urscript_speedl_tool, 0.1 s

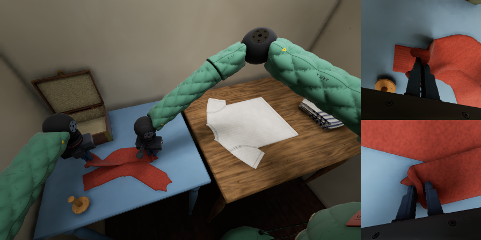R -139 708 398, 0 100 0, -100 0 4, 17. L -383 612 324, 0 100 0, 90 0 45, 4. Base. Camera 1522, 0 75 66, 100 0 0

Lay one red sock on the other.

speedl(in_tool([0.014, -0.003, -0.138, 0.00, 0.00, 0.00]), a=5) # right
rq_move(234) # right
speedl(in_tool([0.006, -0.002, 0.006, 0.00, 0.00, 0.00]), a=5) # left
rq_move(243) # left
set_base([0.000, 0.000, 0.00])
